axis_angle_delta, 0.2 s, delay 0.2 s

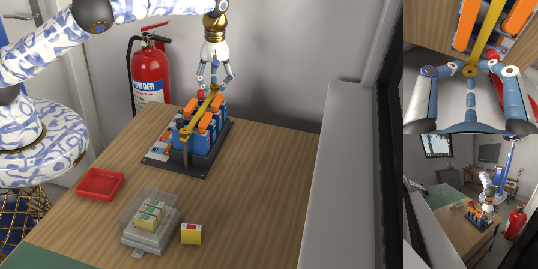R 537 345 144, 0 1 -100, -98 18 0, 38, tips 0 -27 146, 24 14 146, -23 13 147. Base. Camera 825 -585 692, -26 75 -61, 94 33 0

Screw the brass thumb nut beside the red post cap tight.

position: 0.0 0.0 -0.3; rotation: 0.00 -0.01 1.00 45.8; gripper: 3.8; thumb: 0.0 0.0 0.0; index: 0.0 0.0 0.0; middle: 0.0 0.0 0.0
base: 0.0 0.0 0.0
